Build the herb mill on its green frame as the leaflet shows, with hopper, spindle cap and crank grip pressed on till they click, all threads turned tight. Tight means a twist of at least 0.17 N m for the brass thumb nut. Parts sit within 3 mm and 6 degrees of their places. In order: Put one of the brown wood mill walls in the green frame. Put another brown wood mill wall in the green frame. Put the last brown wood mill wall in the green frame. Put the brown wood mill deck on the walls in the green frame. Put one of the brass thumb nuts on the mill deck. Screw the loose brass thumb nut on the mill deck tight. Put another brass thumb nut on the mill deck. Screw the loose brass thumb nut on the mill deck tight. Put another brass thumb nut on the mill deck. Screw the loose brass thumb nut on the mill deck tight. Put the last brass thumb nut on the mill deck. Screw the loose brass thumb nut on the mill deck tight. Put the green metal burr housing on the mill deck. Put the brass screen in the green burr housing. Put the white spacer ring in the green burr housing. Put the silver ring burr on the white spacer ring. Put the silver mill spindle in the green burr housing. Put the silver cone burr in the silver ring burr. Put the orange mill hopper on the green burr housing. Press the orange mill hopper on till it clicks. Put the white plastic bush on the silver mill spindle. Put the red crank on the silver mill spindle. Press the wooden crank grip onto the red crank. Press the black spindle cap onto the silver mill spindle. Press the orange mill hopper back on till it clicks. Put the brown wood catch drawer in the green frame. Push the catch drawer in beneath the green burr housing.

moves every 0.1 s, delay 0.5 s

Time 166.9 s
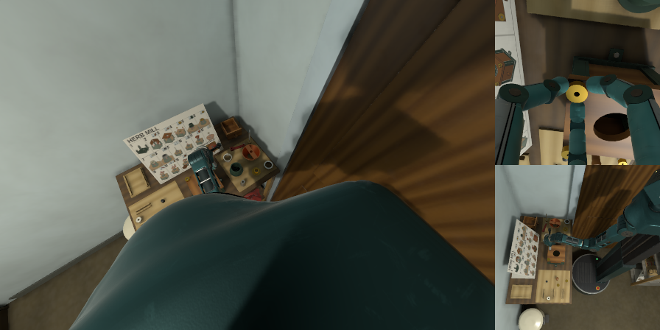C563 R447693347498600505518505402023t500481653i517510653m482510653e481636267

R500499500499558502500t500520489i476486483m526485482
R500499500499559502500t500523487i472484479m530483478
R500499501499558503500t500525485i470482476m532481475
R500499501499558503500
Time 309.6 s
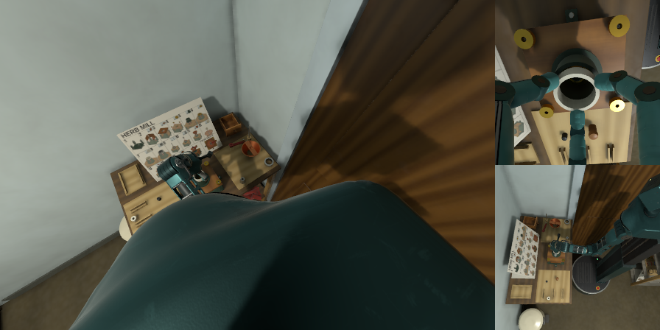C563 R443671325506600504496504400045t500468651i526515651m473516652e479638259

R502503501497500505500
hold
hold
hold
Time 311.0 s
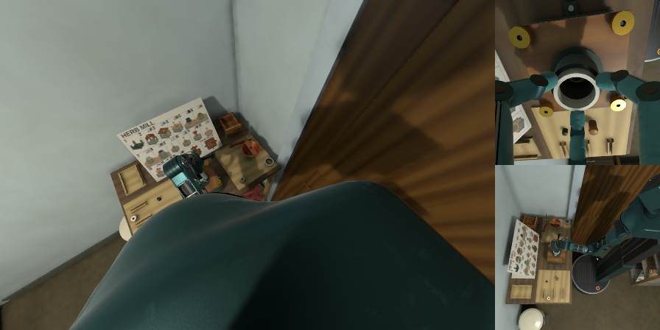C563 R442673325499600500495500400050t500466652i528516652m471517652e481638259

hold
R500499500t500499500i501501500
hold
hold
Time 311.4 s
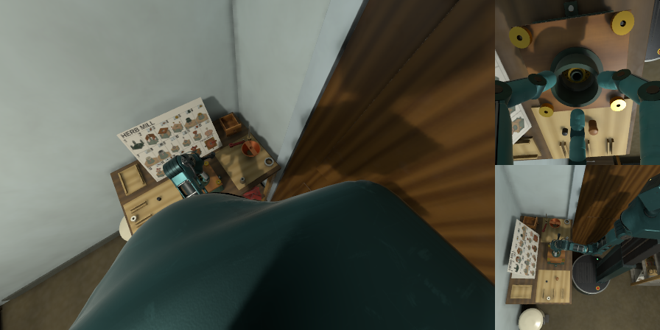C563 R442673325499600500495500400056t500464652i531518652m469518652e481638259

hold
R501490500t500496500i504502500m496502500
R505481501500502500500
R516483506500508500500
R527494511500514500500
R534503515500518500500
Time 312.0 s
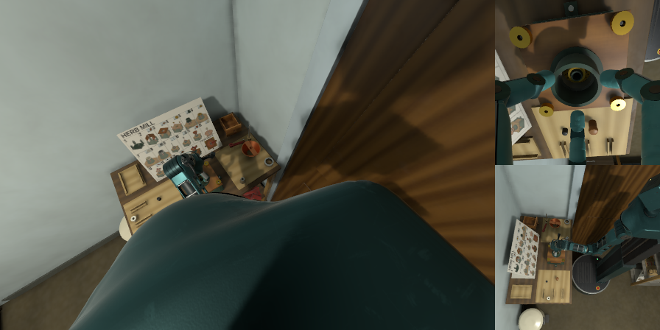C563 R443672325499600500495500400057t500463652i532518652m468518652e481638259

R537507515500519500500
R537509515500519500500
R537510514500519499500
R537510514500519499500
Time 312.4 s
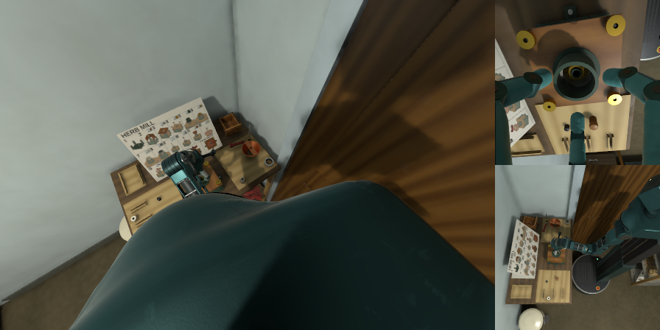C563 R447667326499600501488500401065t500459652i535520652m465520652e481638261

R536509514500519499500
R536509515500519499500
R536509515500518500500
R537510515500518500500
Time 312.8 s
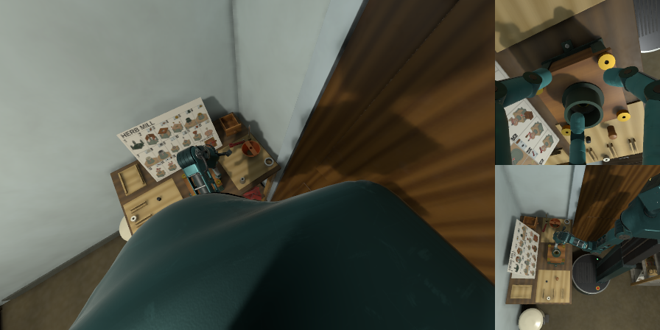C563 R459669332498600501466500406066t500459652i536521652m464521652e483638261

R537509514500519499500
R536509515500519499500
R536509515500519499500
R536509515500519499500
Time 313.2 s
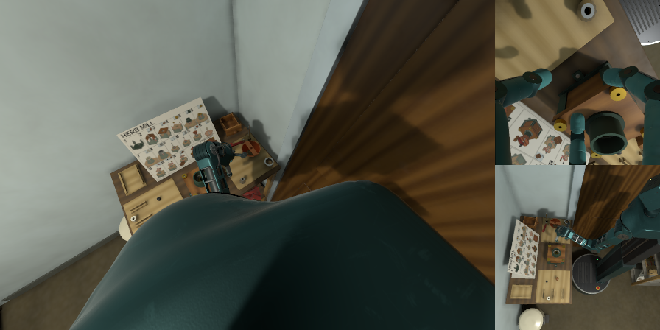C563 R476674338499600501439500421066t500459652i536521652m464521652e486638265

R537509514500519500500
R537509514500518500500
R537509514500518499500
R536509515500519499500
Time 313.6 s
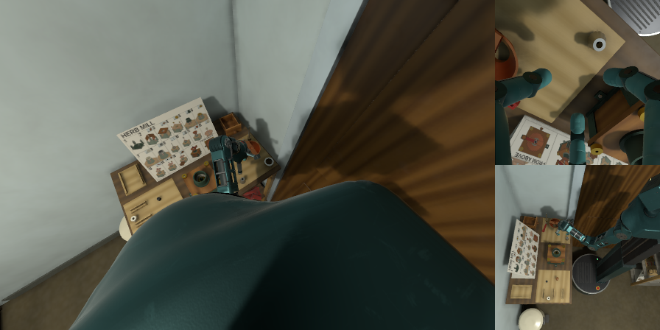C563 R490677344499600500422499437066t500459652i536521652m464521652e488636270

R536509515500519499500
R536509514500519499500
R534510513500518500500
R530512512500516500500
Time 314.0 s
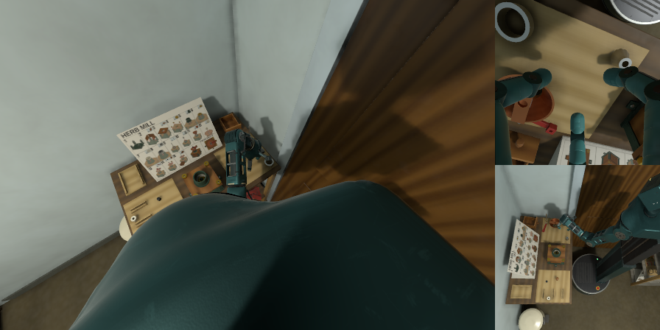C563 R507682350499600500407499463066t500459652i536521652m464521652e492633279

R524514510500512499500
R515514506500507499500
R506513503
R504509502501501500500t500498501
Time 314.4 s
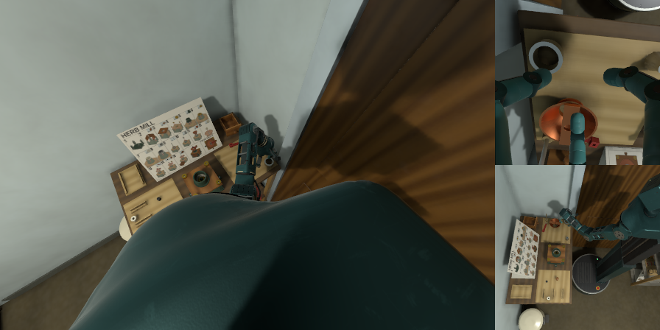C563 R521685356499600500401499489066t500459652i536521652m464521652e498627290

hold
Rt500498501
hold
R502502501t500497500
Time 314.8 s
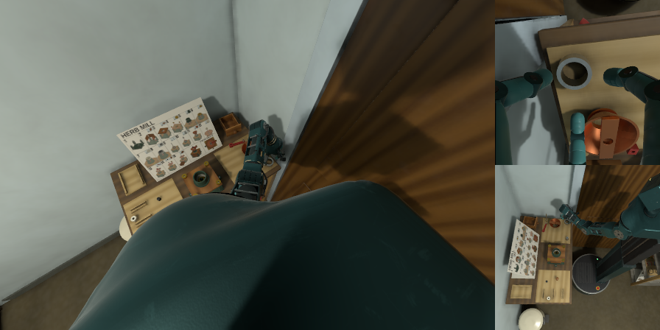C563 R530691360500600500400500504065t500461652i536521652m464521652e502622297

R502508501499498502500
R503514502
R503518502
R503518503
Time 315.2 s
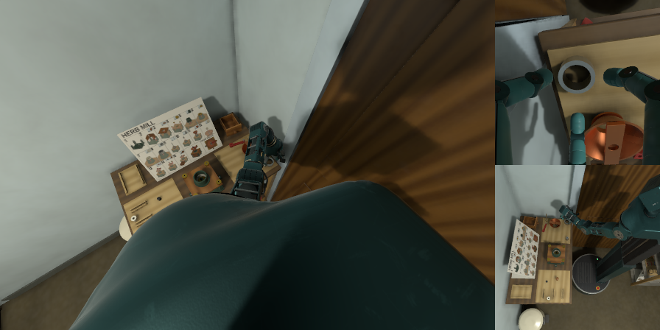C563 R530693360501600501400501506065t500460653i536521652m464521652e502622297

R503517503t500498499
R503513503
R503507503t500497499
hold
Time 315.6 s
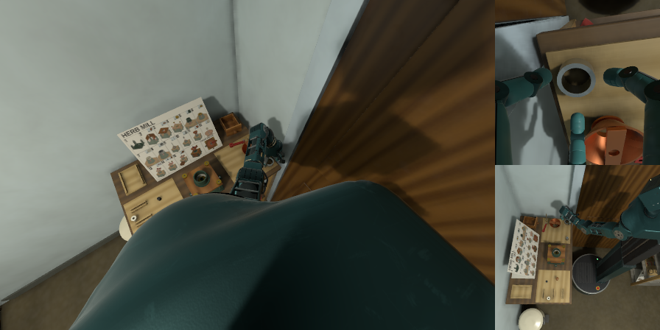C563 R530696360501600500400501505066t500459653i536521652m464521652e502621299

Rt500497500
hold
Rt500500501i498499500m502499500
Rt500507500i493496500m507496500
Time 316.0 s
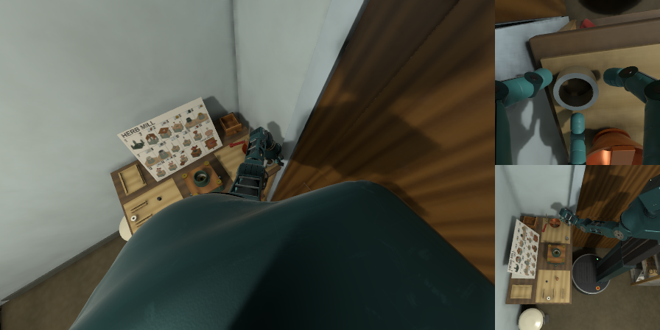C563 R530702360501600500400501505065t500460652i536521652m464521652e503619301

Rt500505500i496498500m504498500
Rt500506498i492495498m508495498
Rt500513496i483490494m518490494
Rt500520493i474485489m526485489
Rt500519493i475486488m526485488
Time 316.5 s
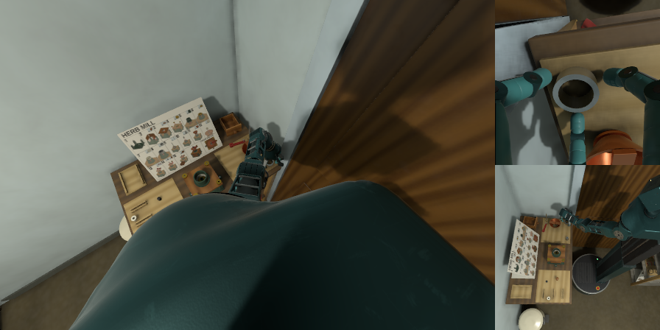C563 R531702360501600500400501506061t500462652i533519652m467519652e503618301

hold
hold
R500489502
R499476502499497501500
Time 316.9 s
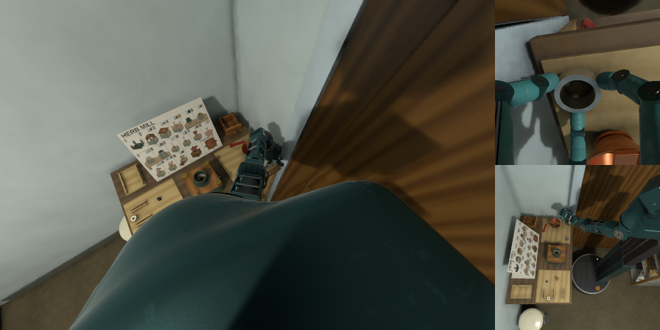C563 R531702360501600500400501505047t500469651i527516651m472516651e503618301

R492464499500495501500
R483457494500492501500
R468461486499487501500
R457469482499483501500
R450478480500481500500
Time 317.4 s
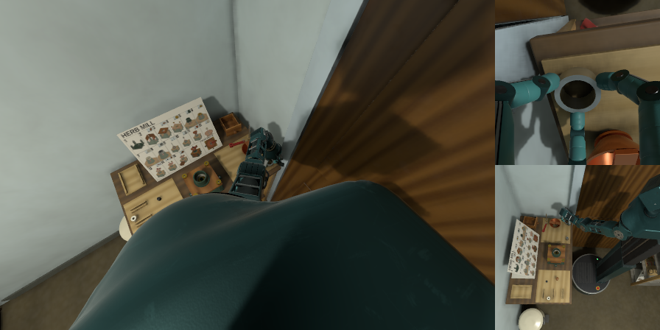C563 R530701360500600500400500505046t500469651i527516651m472516651e502619300

R449483480500480500500
R448486479499479500500
R448486479499480501500
R449486479500480501500
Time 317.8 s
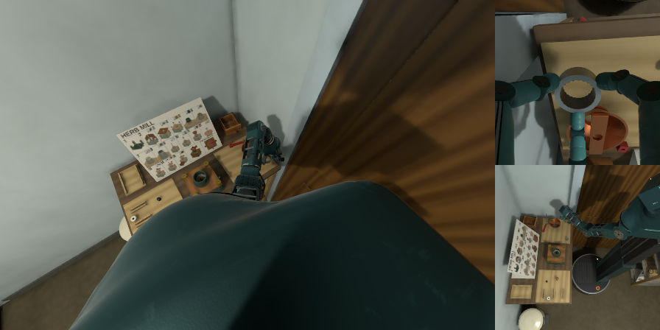C563 R524686357500600500400500495046t500469651i527516651m472516651e498626291

R449486479500480501500
R449486479500480501500
R449486479499480501500
R449487480499480501500
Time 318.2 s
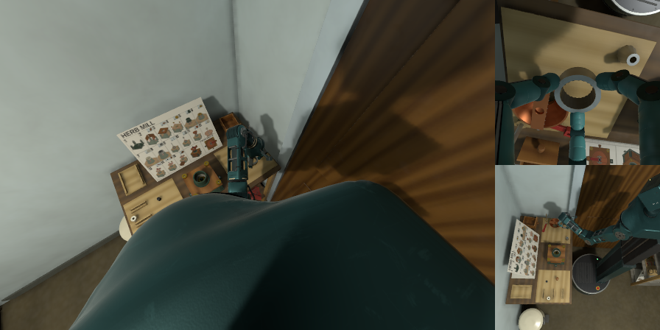C563 R501678348500600500406500465046t500469651i527516651m472516651e489634276

R449487480500480501500
R450486480500481501500
R452486480500481500500
R456488482500483500500
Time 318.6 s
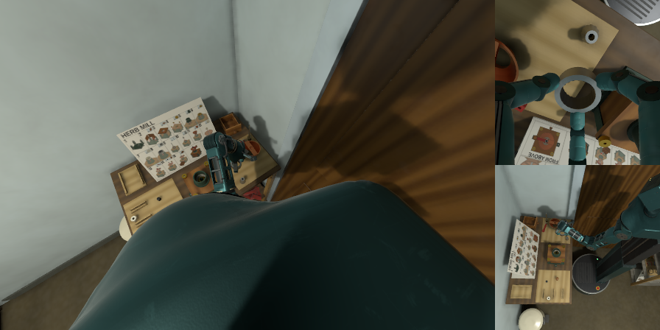C563 R480673340500600500420500441046t500469651i527516651m472516651e484636269

R461490485500485501500
R470497488499488501500
R478504492499491501500
R488509495
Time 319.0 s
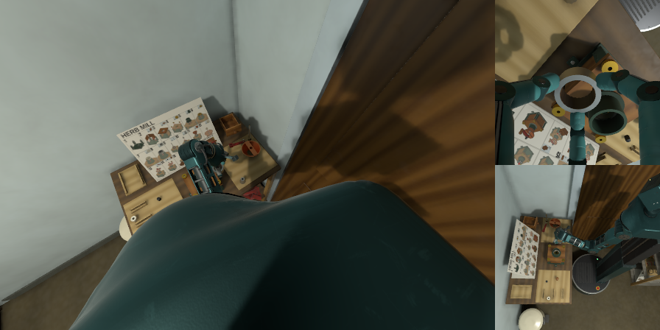C563 R460667332500600500439500421046t500469651i527516651m472516651e479637265

R495509498
R499506499
hold
hold
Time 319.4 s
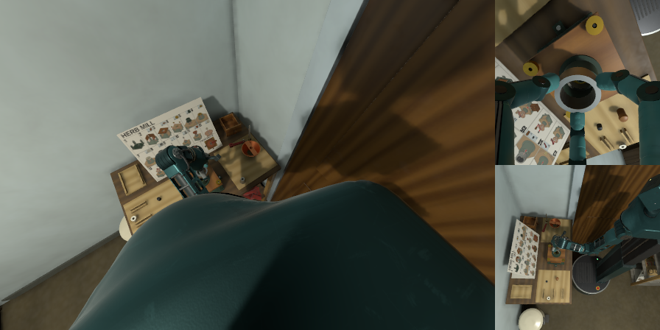C563 R445665326500600500456500410046t500469651i527516651m472516651e475636264

hold
R500502500501499498500
R499504501503499495500
R498505500502500494500
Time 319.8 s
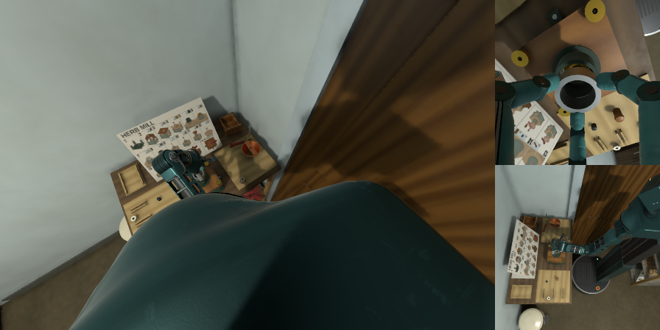C563 R443668325499600499458499409046t500469651i527516651m472516651e476636263

R498503500501500494500
R499503500501500496500
R499502500501500498500
R498502499500500499500
hold
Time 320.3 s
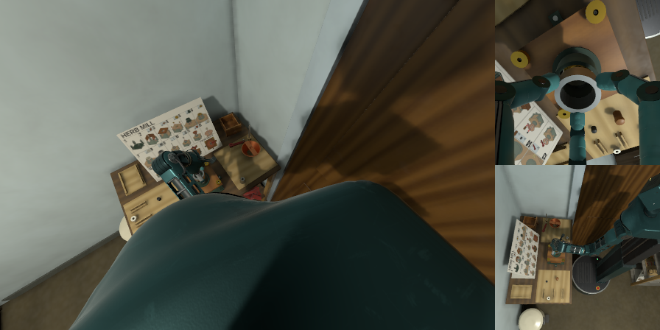C563 R443669325504600502459503409046t500469651i527516651m472516651e475636263

R500501500499500503500
R501501500499500506500
R502503500500500506500
R503504500500500505500
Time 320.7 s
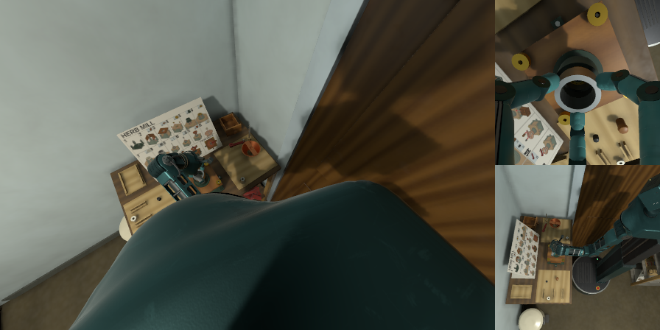C563 R443670325508600503459506409046t500469651i527516651m472516651e474636263

hold
hold
hold
R500500499t500509497i487493495m513493495
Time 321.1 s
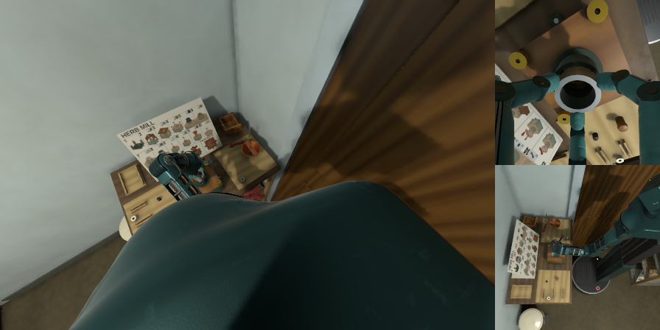C563 R442671325505600501459503409046t500469651i527516651m472516651e475636263

Rt500499500i499500500m501500500
Ri501500500m499500500
Rt500499500i501501500m499501500
Rt500499500i501501500
Rm499500500
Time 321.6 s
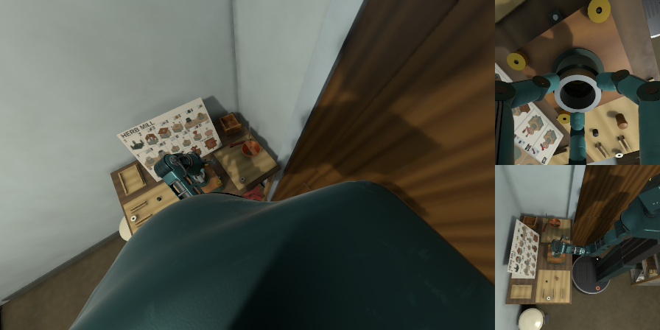C563 R443672325501600501458502409047t500468651i528516651m472516651e477637262

Rt500497500i502501500m498501500
Rt500497501i502501501
Ri502501501m498501501
Ri502501501
Rt500499500
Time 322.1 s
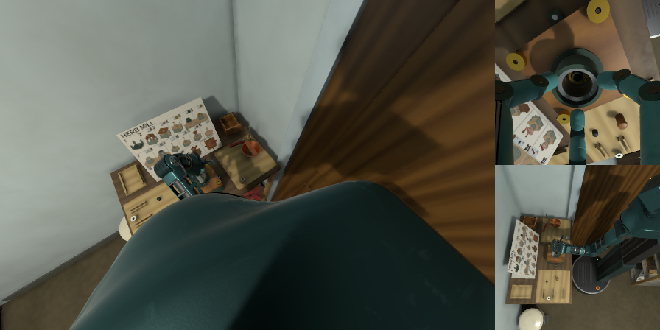C563 R443672325501600501458502409053t500466652i530517651m470517652e476637262

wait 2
R501488501t500506500i495497500m505497500
R503476504500501501500t500512500i490494500m510494500
R511467515500504501500t500512500i489494500m511494500
R520466526500506500500t500503499i495497498m505497498
R526465535499508499500t500509496i487492494m513492494
R529467538499509500500t500501500i498499500m502499500
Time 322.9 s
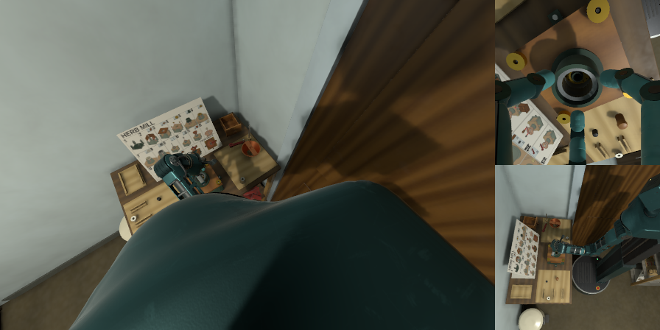C563 R443671325501600501458501409055t500464652i531518653m469518653e476637262

R530468539500510500500t500508498i491495497m509495497
R530469539500510500500t500513495i485491492m515491492
R529468538500509499500t500498501i502501501m498501501
R529468538500509499500t500493504i509505505m491505505
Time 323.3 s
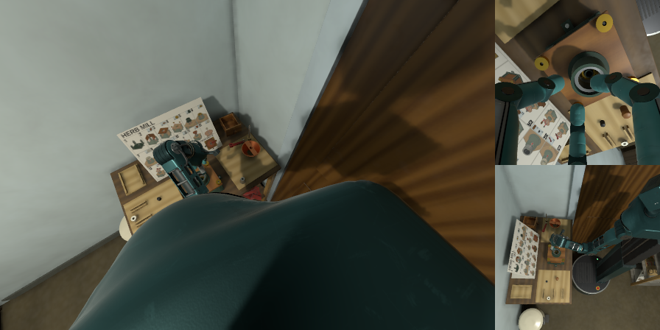C563 R450657334500600501452501412030t500476651i519511650m480511650e473634272

R530468539500509500500i512507506
R530468539500510500500
R530467539500510500500m498501501
R529467538501510500500
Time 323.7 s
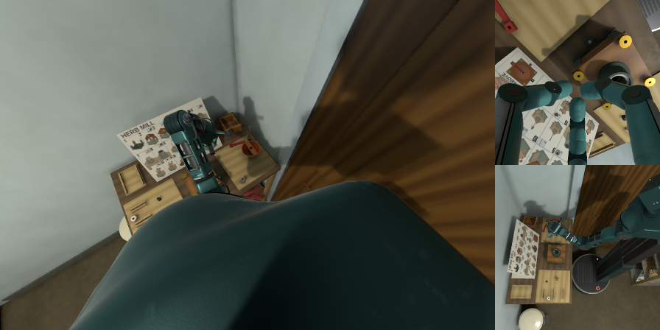C563 R462644350500600500440500420006t500485648i508505646m491505646e473626287

R529468538501509500500
R530468538500509500500
R530467539500509500500
R530467539501510500500
